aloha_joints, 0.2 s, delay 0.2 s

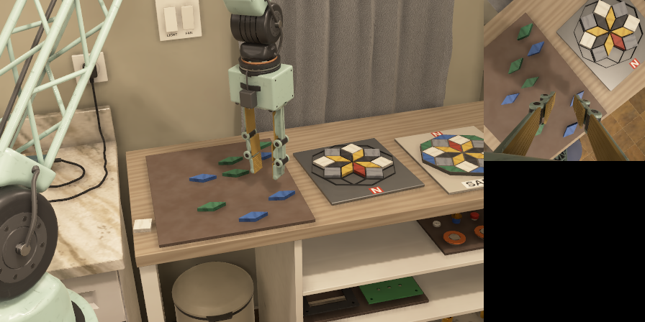R joints -26 42 110 -2 27 7, 693 322 83, 3 0 -100, 34 -94 1, 49. Torso joints 151. Camera -43 -733 792, 47 74 -48, 83 -56 -6
[-0.457, 0.727, 1.918, -0.026, 0.474, 0.130, 0.28, 0.151]

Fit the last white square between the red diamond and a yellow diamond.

[-0.552, 0.670, 2.082, 0.004, 0.392, 0.521, 0.28, 0.151]
